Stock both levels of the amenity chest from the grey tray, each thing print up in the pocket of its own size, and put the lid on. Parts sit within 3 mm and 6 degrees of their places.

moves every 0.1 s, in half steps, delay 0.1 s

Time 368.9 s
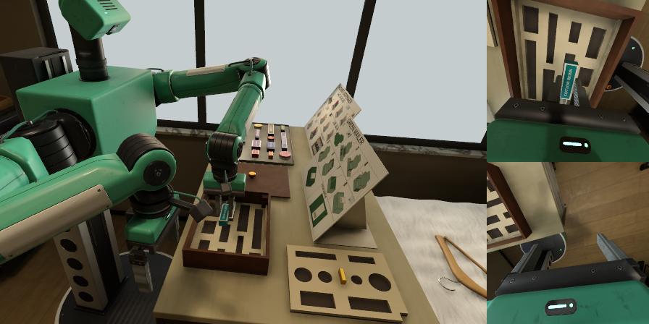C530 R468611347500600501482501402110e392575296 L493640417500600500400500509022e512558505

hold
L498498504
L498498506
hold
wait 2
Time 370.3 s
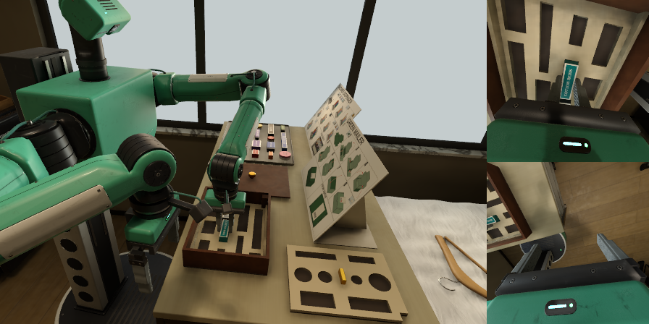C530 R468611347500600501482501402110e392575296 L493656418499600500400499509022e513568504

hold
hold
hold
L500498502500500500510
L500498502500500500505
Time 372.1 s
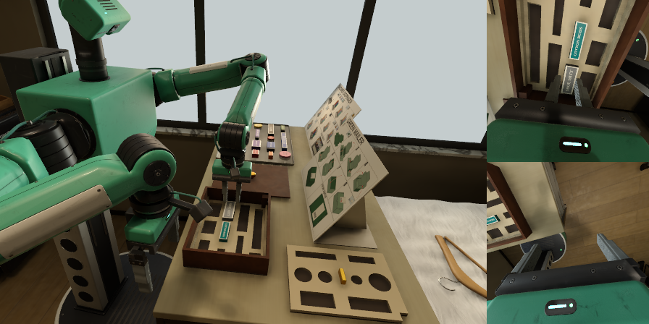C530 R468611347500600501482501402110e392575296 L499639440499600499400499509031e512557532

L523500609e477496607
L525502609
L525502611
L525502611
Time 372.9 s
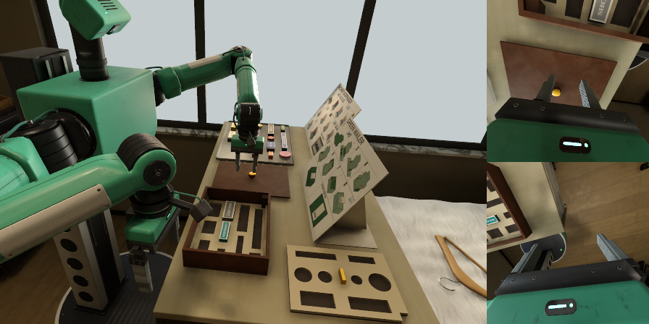C530 R468611347500600501482501402110e392575296 L511640486499600499400499509048e494560578

L527502609e434518582
L525502607e432518576
L525502607
L525500607
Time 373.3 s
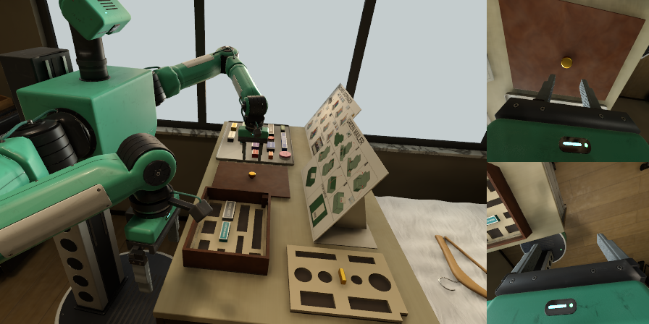C530 R468611347500600501482501402110e392575296 L516641510499600499400499509048e478565595

L525502607
L525502607
L527502607
L527502607e447514531
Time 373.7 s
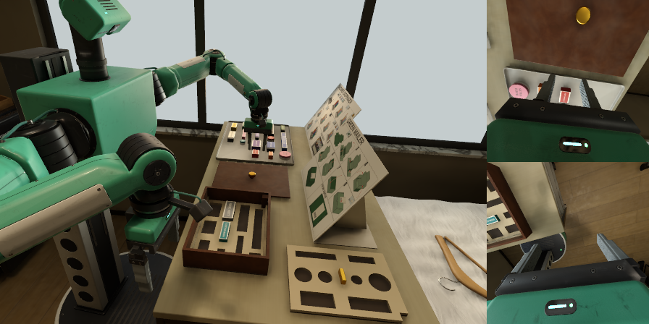C530 R468611347500600501482501402110e392575296 L522642533499600499400499509048e464570606

L525502607
L525500609
L525502607
L525502607500498500500
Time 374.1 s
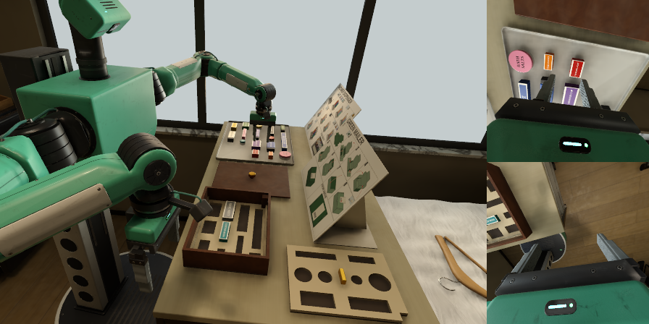C530 R468611347500600501482500402110e392575296 L527642553499600499400500509048e455573611

L527502607
L527500607
L525500607
L525500607
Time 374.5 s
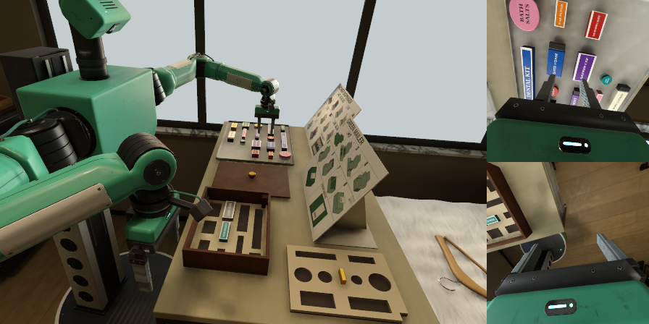C530 R468611347500600500482500402110e392575296 L534643580499600499400499508048e448576614

L525502605
L527504605
L524506603
Re502500502 L522506594e520490492
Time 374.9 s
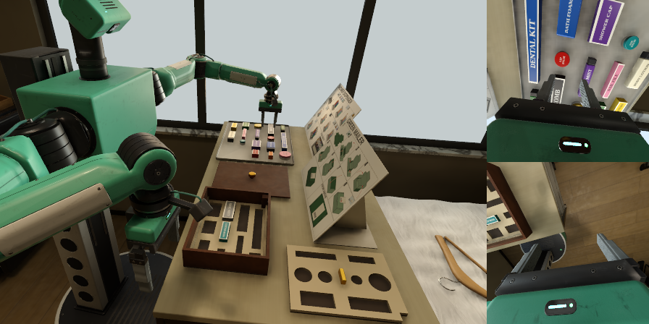C530 R468611347500600500482500402110e392575296 L540644603499600499400499508048e448577614

L518510578
L515512554502500498500
L507516532
L502508514
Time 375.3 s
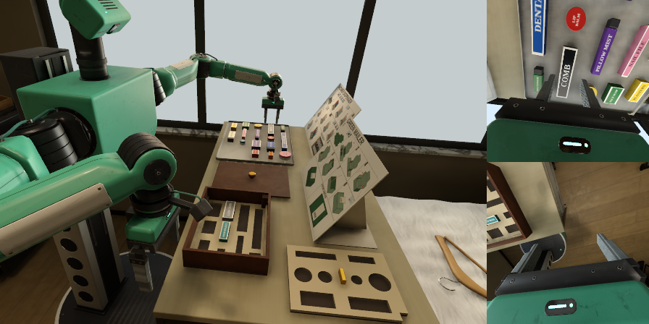C530 R468611347500600500482500402110e392575296 L543647618500600499400500508048e452576612

hold
hold
hold
L498498498
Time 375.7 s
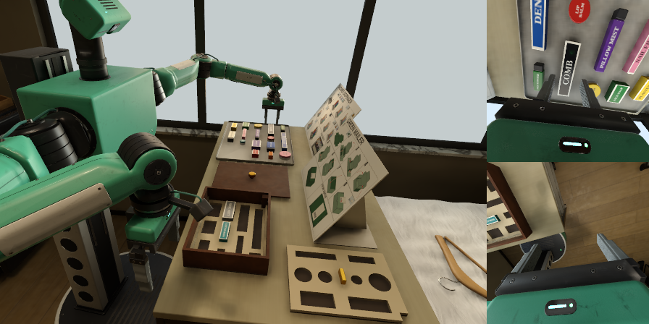C530 R468611347500600500482500402110e392575296 L544648619500600500400500508048e452576612

hold
L498498496
hold
L498498496
hold
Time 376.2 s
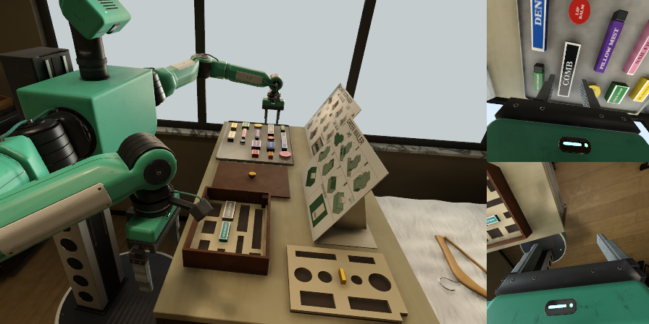C530 R468611347500600500482500402110e392575296 L544648618500600500400500508048e452576612

hold
hold
L498522498
L500544498
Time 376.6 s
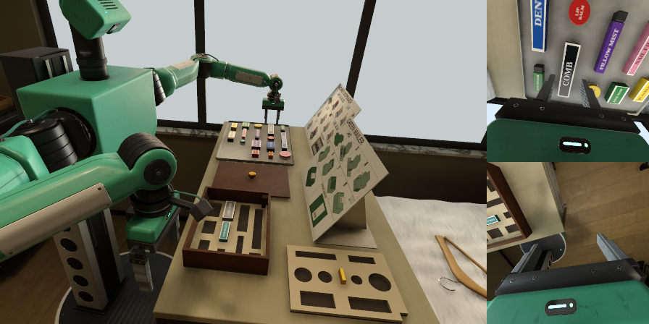C530 R468611347500600500482500402110e392575296 L544650618500600500400500508048e453576612

L500546498
L498532498
L496516500
L498502500
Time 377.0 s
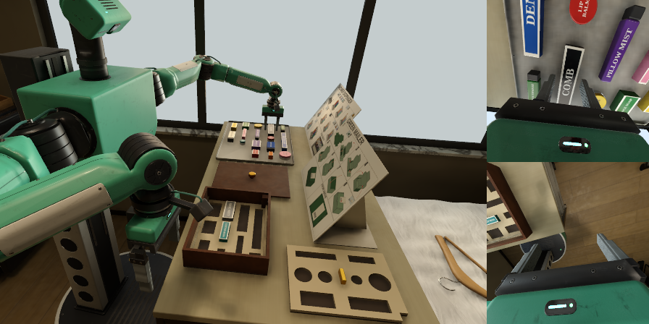C530 R468611347500600500482500402110e392575296 L544658618500600500400500508048e454577611

hold
L498496498500500500476
L498498500
hold
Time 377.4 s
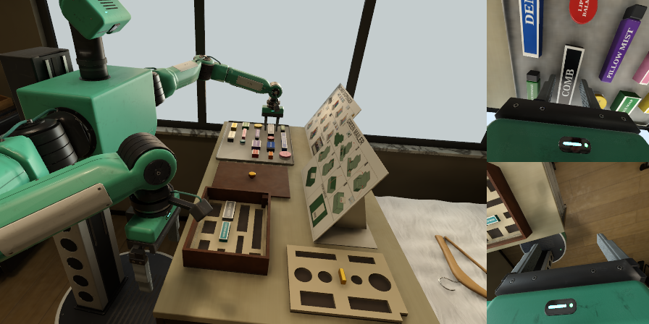C530 R468611347500600500482500402110e392575296 L544658618500600500400500508029e454577611

hold
hold
L498498498500500500494
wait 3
L498474500
L496448494
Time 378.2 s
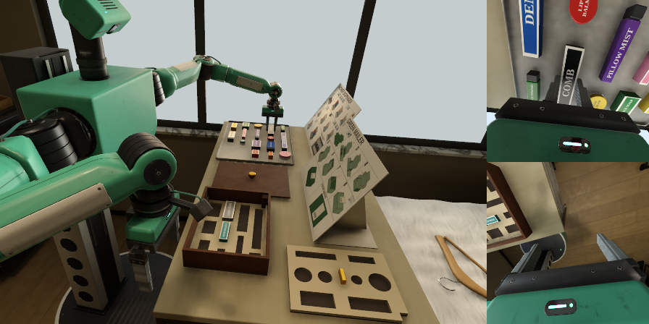C530 R468611347500600500482500402110e392575296 L544657618499600500400499508028e454577611

L491438462
L482444426
L480460404
L478474397
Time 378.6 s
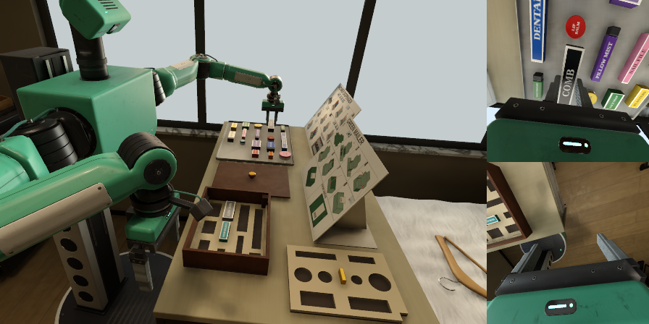C530 R468611347500600500482500402110e392575296 L542646608500600500400500508028e449576613

L477486393
L477490391e506492496
Re506506500 L475492393e514488494
L475492393e520488492
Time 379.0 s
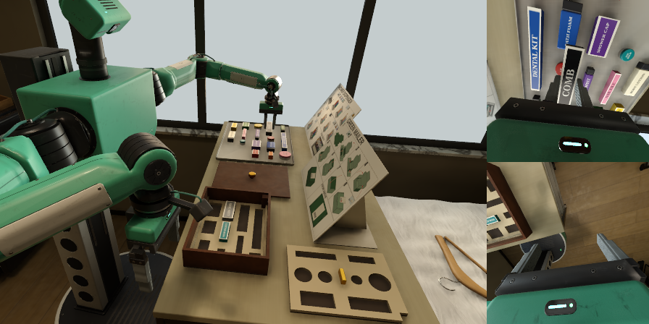C530 R468611347500600500482500402110e392575296 L537643585500600500400500508028e450575613

L475494393e526488489
L477494391
L477492393
L477494393
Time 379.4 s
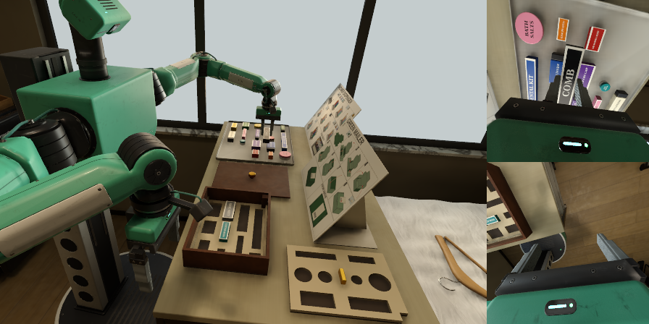C530 R468611347500600500482500402110e392575296 L533642562500600500400500508028e456573610

L477492393
L475492393e553474469
L475492395
L477492393500500498500
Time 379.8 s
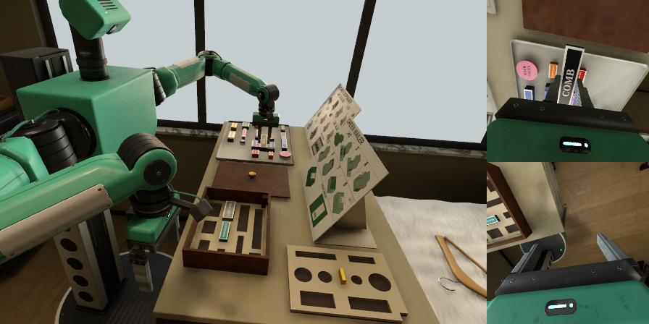C530 R468611347500600500482500402110e393576296 L528641539499600500400499508028e466568604

L477494393
L477494395
L477492395e567474442
L477494395e568476434
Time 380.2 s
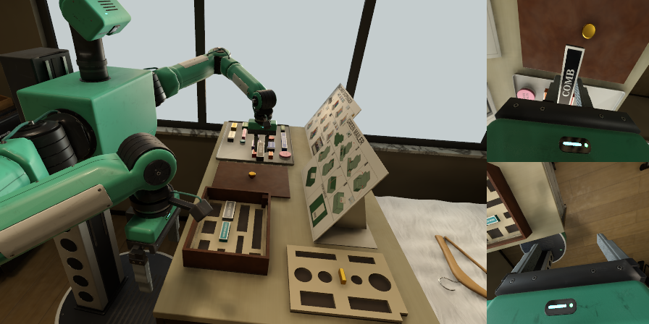C530 R468611347500600500482500402110e393576296 L523640515500600500400500508028e480564593

L477492395e568478426
L477494395e566480420
L477492395e564484412
L478494397e558486413
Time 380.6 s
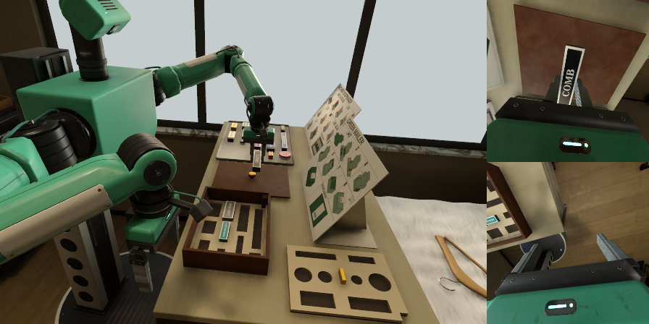C530 R468611347500600500482500402110e392575296 L519639492500600500400500508028e495559577

L477494395e554486409
L477492395e550488401
L477492395500502498500e546492397
L477494395e540494397
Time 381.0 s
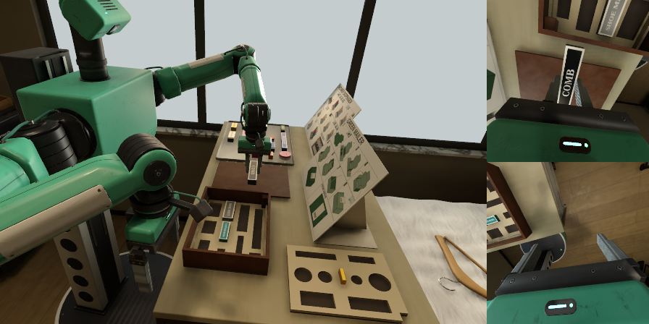C530 R468611347500600500482500402110e392576296 L515638472500600500400500508028e503556561

L477496395e534496395
L478498399e526498397
L480502408
L484506424
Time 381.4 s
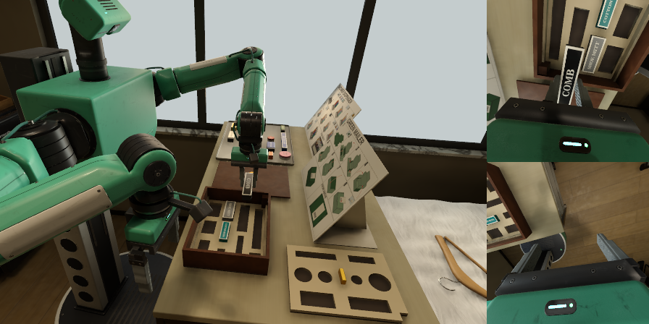C530 R468612347500600501482501402110e392576296 L510637447500600501400500509028e511555534

L489510448
L491514470
L496508488
L498502498
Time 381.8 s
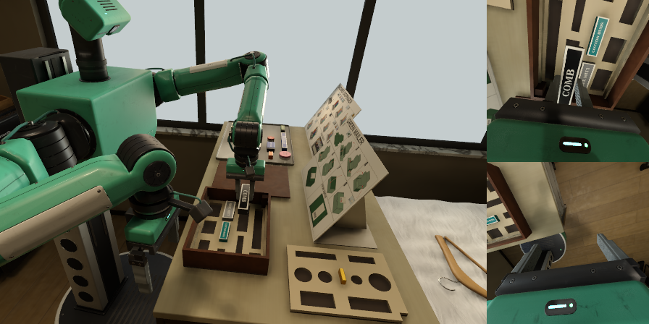C530 R468611347500600501482501402110e393576296 L508640436500600500400500509028e512557526

hold
hold
hold
L498498504
L498498506
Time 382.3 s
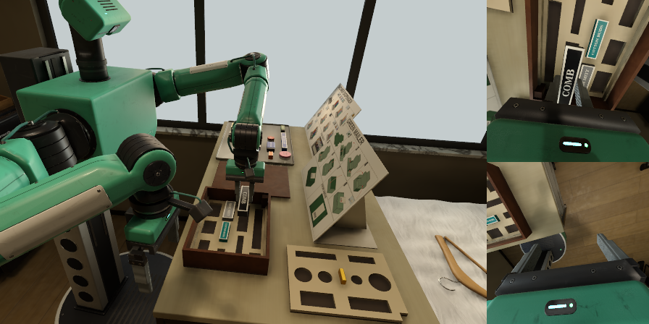C530 R468611347500600501482501402110e392576296 L507640436500600500400500509028e513557525

L500498506
hold
hold
hold
L498524502498500502500
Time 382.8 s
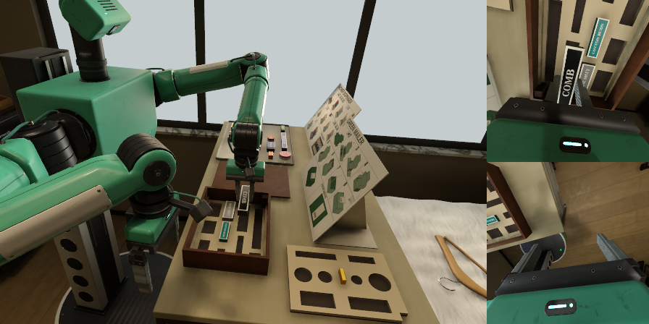C530 R468611347500600501482501402110e392576296 L508640436500600500400500509028e513557526

L498550504
L500564504498500502500
L500558502e506530486
L498546502e504520486
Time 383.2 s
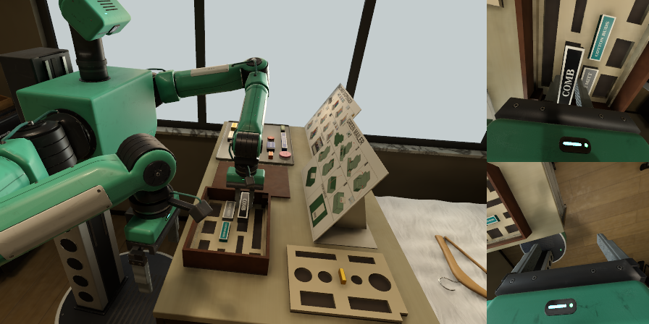C530 R468611347500600501482501402110e393576296 L508651437498600499400499509028e514564525

L498528500e504520494
L498518502e502514494
L500514504e502512498
hold
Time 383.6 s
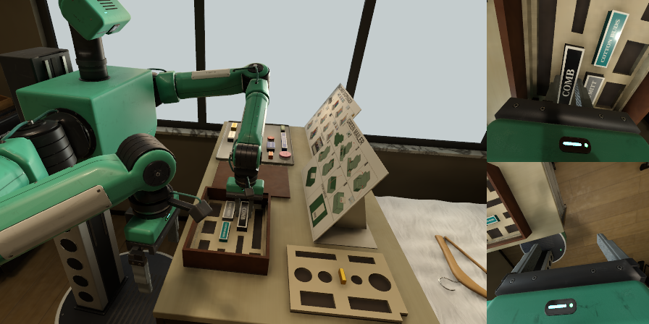C530 R468612347500600501482501402110e392576296 L508657436499600499400499509028e514567524

hold
hold
hold
L498500502500500500510
L498500502500500500505
